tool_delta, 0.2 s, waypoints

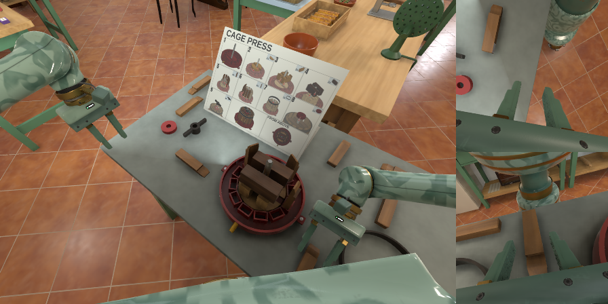R 208 553 86, -53 50 -69, -79 0 61, 54. L -295 419 339, 21 96 -16, -62 1 -78, 35. Base. Camera 591, 0 82 58, 100 0 0

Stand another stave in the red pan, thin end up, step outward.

R489500508500500500500 L500500500
